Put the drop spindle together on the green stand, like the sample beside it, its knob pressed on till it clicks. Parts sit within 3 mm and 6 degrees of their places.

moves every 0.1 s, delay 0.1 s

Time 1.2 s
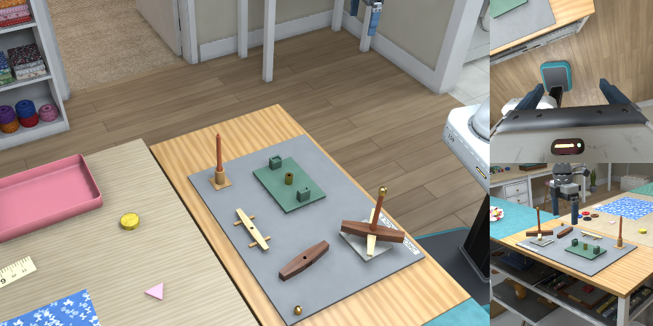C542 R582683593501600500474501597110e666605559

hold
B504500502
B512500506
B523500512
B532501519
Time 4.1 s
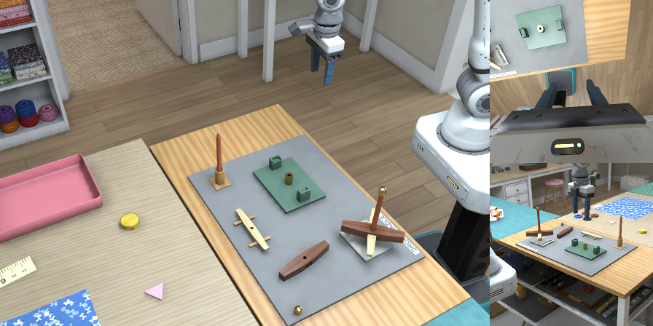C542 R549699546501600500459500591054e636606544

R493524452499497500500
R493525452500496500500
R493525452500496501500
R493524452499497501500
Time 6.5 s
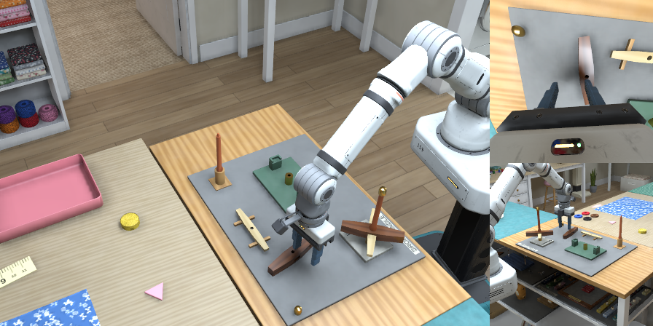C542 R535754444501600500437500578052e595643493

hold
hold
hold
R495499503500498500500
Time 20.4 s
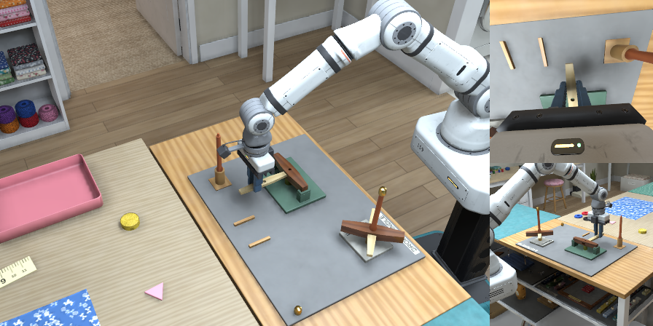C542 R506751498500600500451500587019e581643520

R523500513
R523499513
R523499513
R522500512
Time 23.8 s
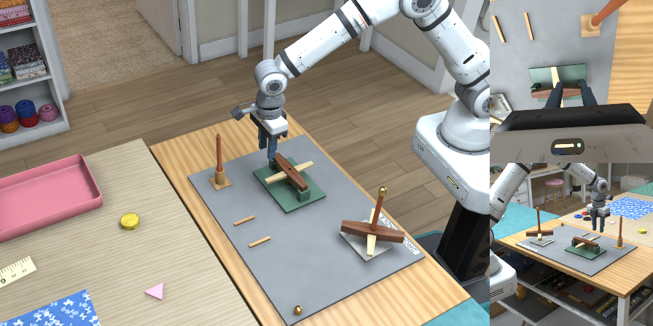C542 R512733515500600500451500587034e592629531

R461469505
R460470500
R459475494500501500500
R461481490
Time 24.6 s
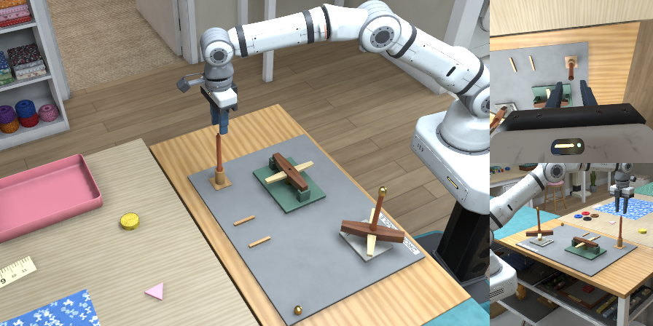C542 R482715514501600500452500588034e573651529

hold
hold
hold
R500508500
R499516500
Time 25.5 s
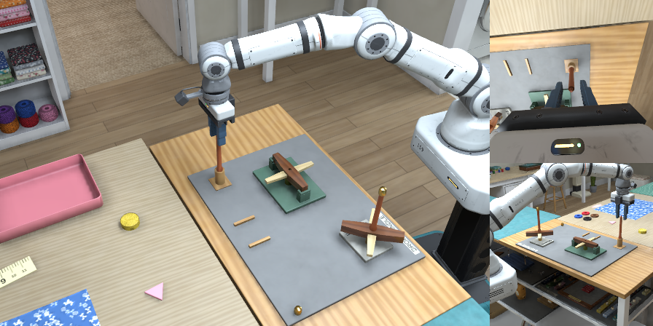C542 R481725513501600500451501587034e571654529

R501508500
hold
hold
R500499500500500500477
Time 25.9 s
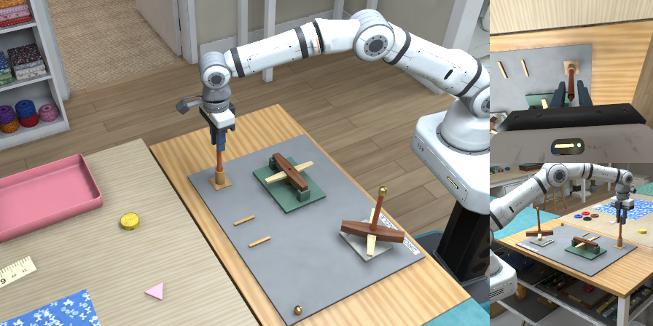C542 R481730514501600500451501587023e571655529

hold
hold
hold
hold
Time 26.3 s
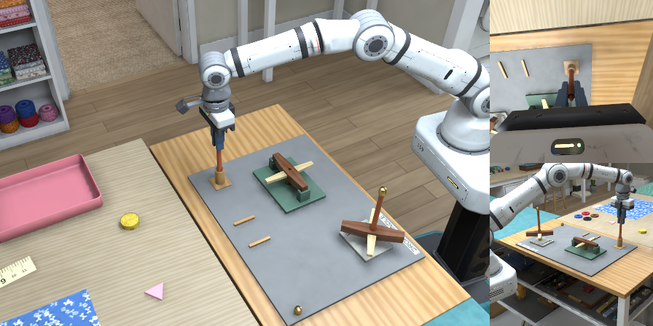C542 R481729514501600500451501587011e571655529

hold
R500492500
R500484500
R501475500
R502471501
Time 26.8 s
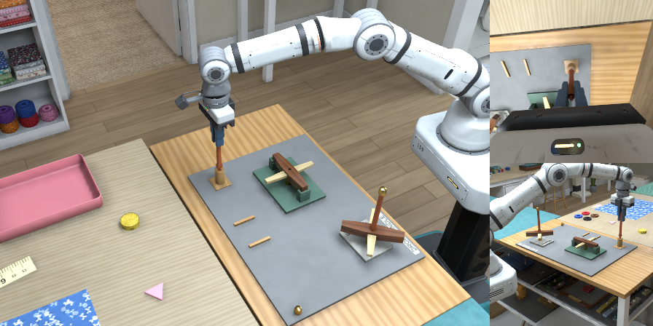C542 R481725514501600500451501587011e571655529

R507471500
R514474499
R529479498
R543485497
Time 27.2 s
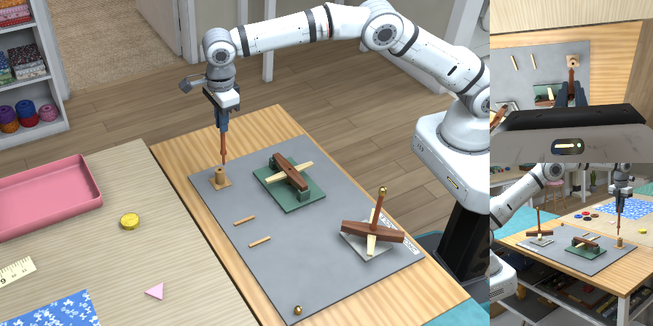C542 R485713513501600500451501587011e575648529

R551489497
R552492497
R551495497
R550497497
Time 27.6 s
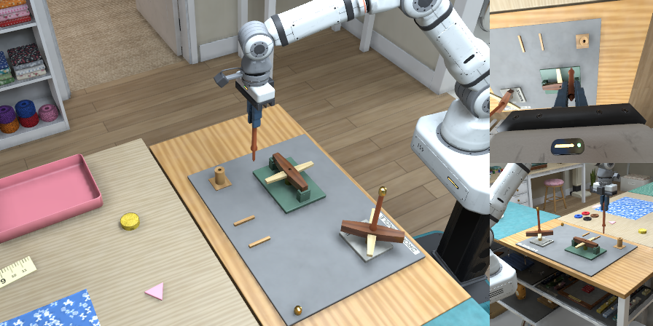C542 R507709512501600500451500587011e593628530

R548499496
R543501497
R528505498
R513507499
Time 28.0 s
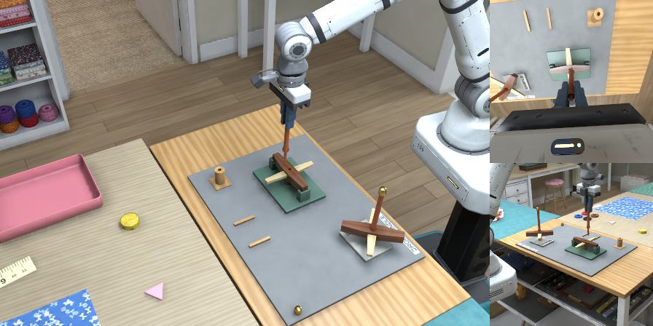C542 R528709511501600500451500587011e611616532

R504505499
R501501500
hold
hold
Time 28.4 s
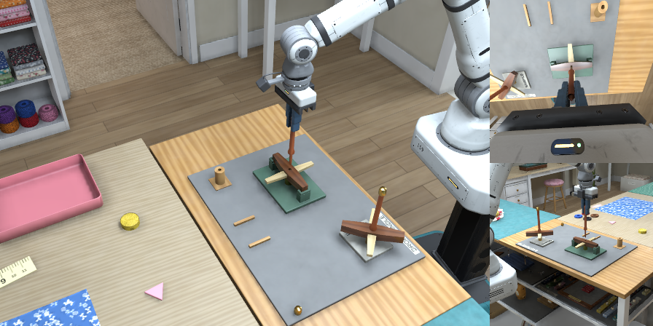C542 R529711511501600500451501587011e611615532

hold
hold
hold
R500505500
R500510499
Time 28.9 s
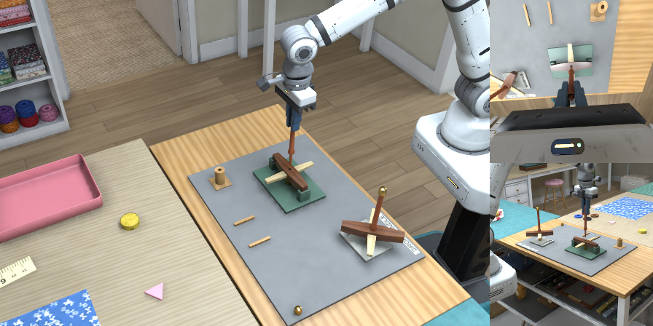C542 R529711511501600500451501587011e611616532

R500513499
R500514500
R500514500
R500514500
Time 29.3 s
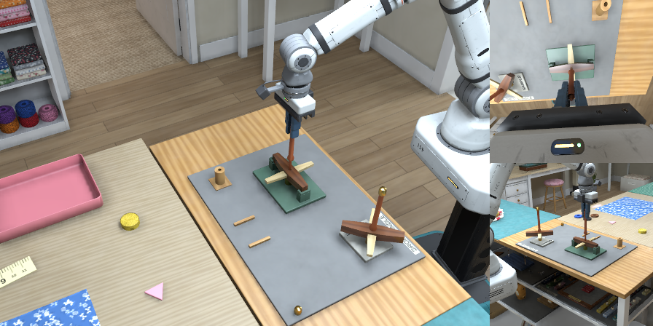C542 R529717511501600500451501587011e609617531

R500515500
R501515500
R500514500
R500511500
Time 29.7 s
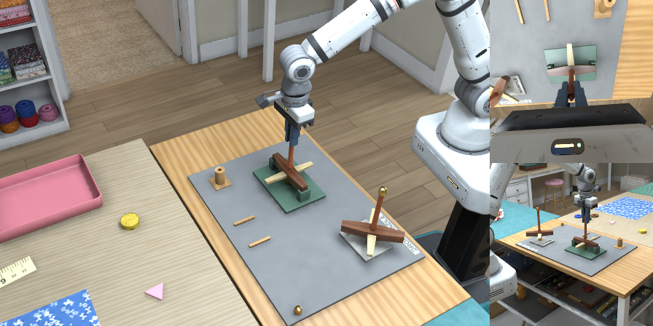C542 R529723510501600500451501587011e607618530

R500506500
hold
hold
hold
hold
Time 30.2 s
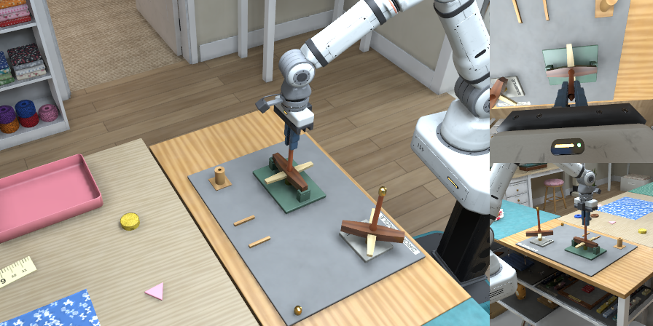C542 R529726510501600500451501587011e605619530

R500500501500501500527
hold
hold
hold
hold
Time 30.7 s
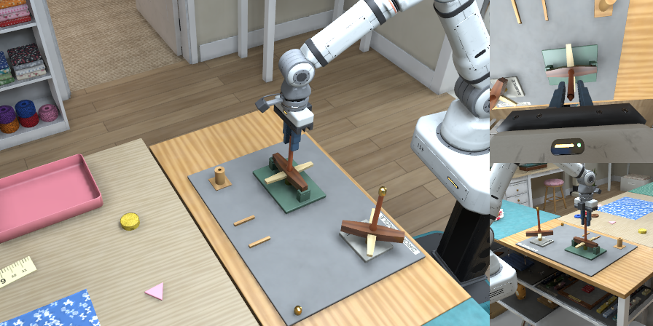C542 R529726511501600500452501588028e605619530

hold
hold
hold
R501491500
R500480499
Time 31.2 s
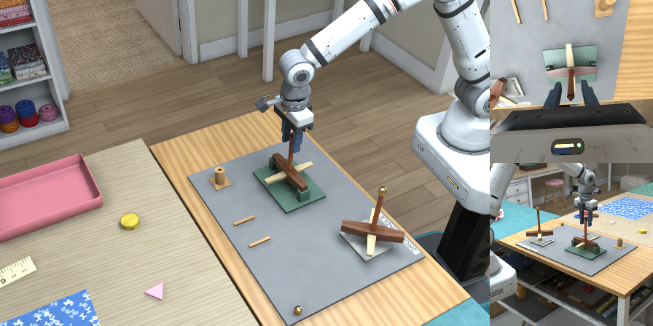C542 R529725511502600500452501588038e605619530

R500466498
R499456495
R496452487
R493454478
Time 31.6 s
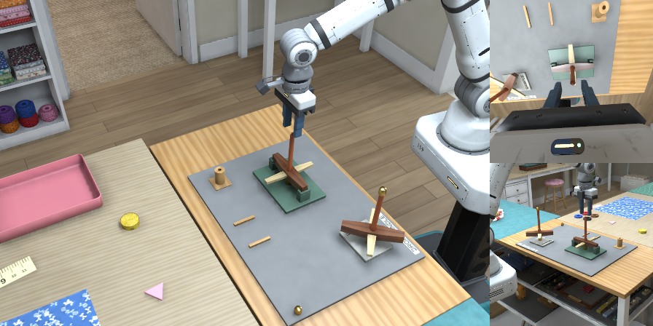C542 R528707508501600500452501588038e611615531

R490467465
R489482454
R489500448
R491513447
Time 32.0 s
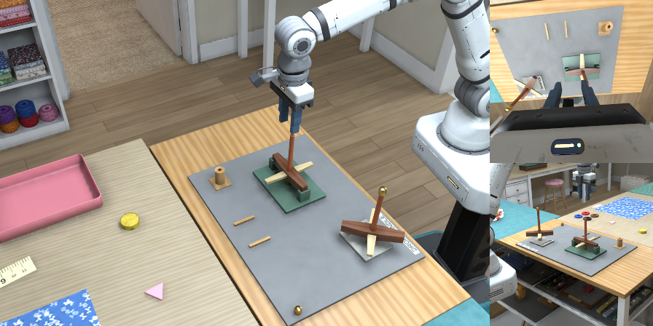C542 R523698489501600501452500588038e607619523

R494521449
R495525451
R497529452
R498531453
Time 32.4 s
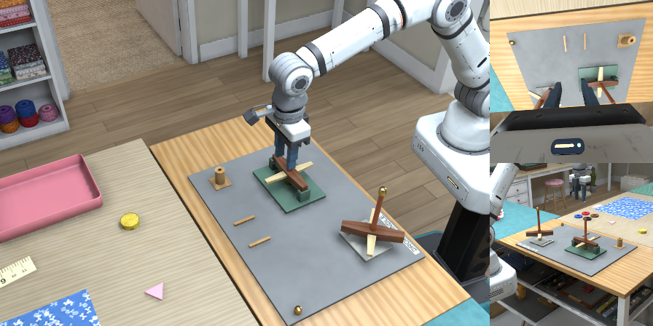C542 R521707470502600501452500588038e601626514

R500532455
R501533456
R502534456
R503535456
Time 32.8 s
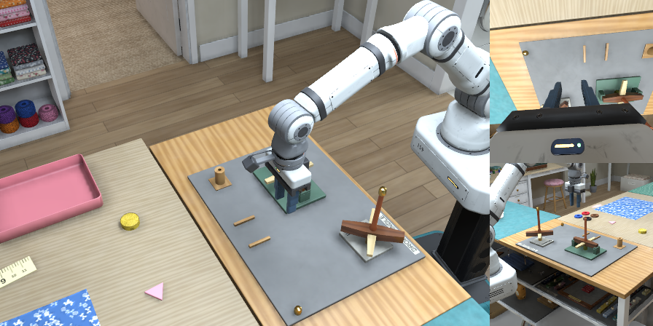C542 R521721450501600501452500588038e596636502

R505535457
R506535458
R507535458
R508535458
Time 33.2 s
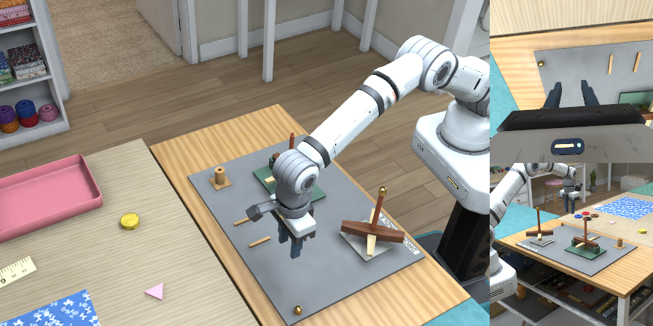C542 R524737432501600501452500588038e592650490

R509534458499501501500
R510532460
R509525470
R507518482
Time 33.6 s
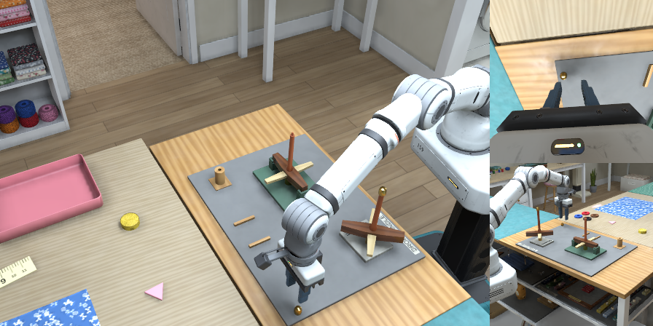C542 R528751414501600501453500588038e591666478

R504508492
R501502498
hold
hold
hold
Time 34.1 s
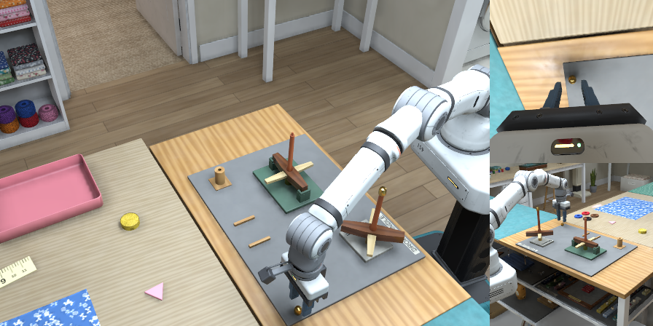C542 R529755411501600500453500588038e592672475

R499507501500499500500
R497514501500499500489
R497518501
R499515500
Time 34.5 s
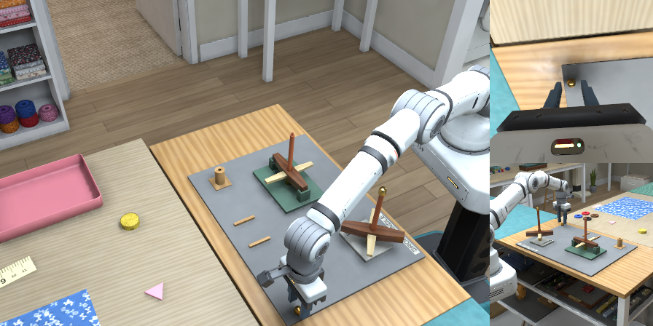C542 R528759411501600500452500588033e591674475

R501509501
hold
R500500500
R500500500500499500473
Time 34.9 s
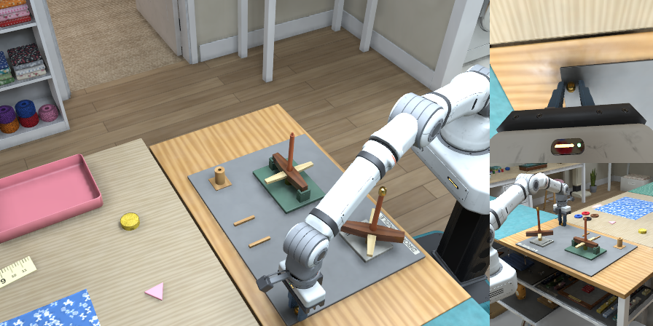C542 R528762411501600500452500588027e590676474

hold
R500499500
hold
hold
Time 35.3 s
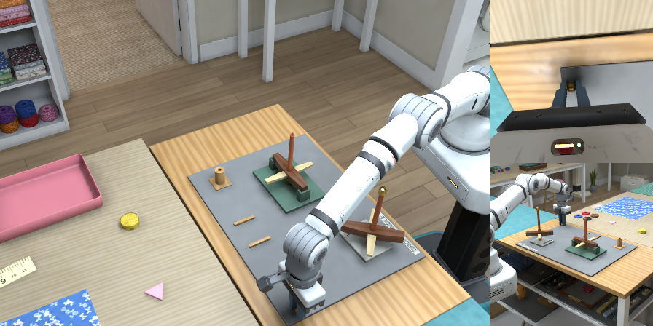C542 R528762411501600500451500587017e590676474

hold
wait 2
R500493502
R500485507
R500477520
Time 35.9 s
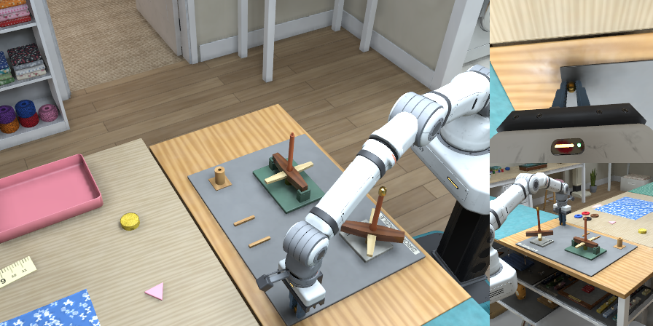C542 R528760412501600500451500587016e590675475

R501473533
R501470541
R501471544
R501473544
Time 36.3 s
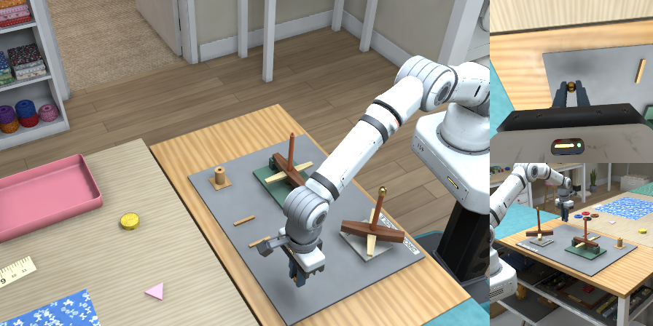C542 R528749426500600500451501587016e592658483

R500474545
R500474546501500500500
R500475546
R500475545
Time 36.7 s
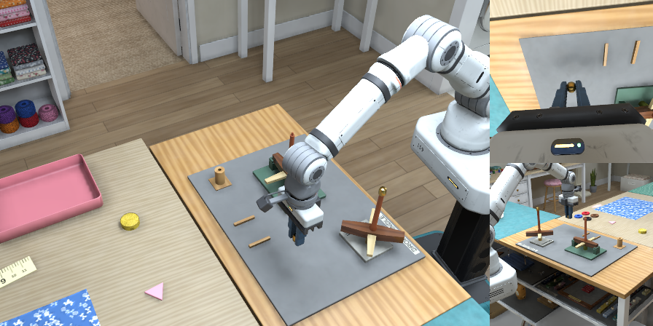C542 R528738446500600500451500587016e595641495

R501475546
R501476546
R500476546
R500476546
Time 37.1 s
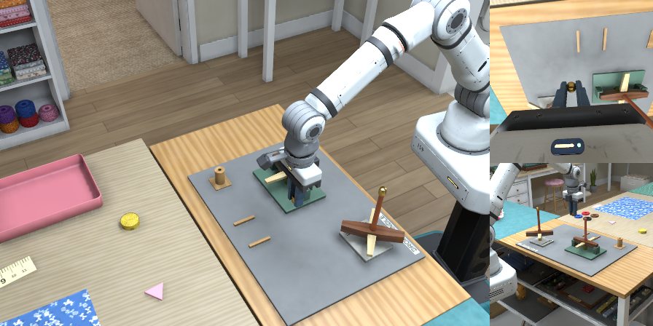C542 R528727466500600500451500587016e600630508

R500476547
R501477547
R501477546
R500477546
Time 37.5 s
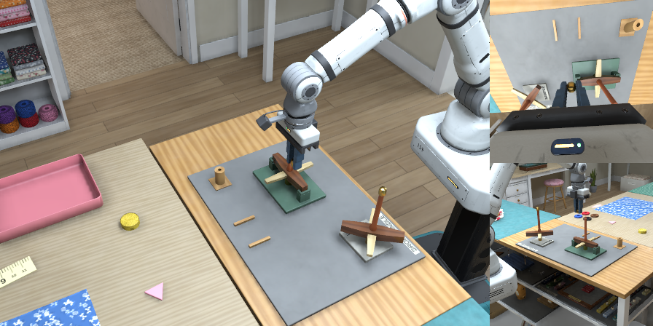C542 R528717486500600500451500587016e606621520

R500478546
R500481544501500500500
R500484538
R500492525
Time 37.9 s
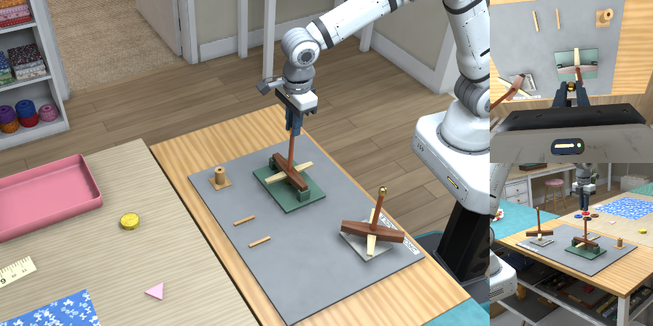C542 R528707508500600500451500587016e612615531

R500500512
R500503504
hold
hold
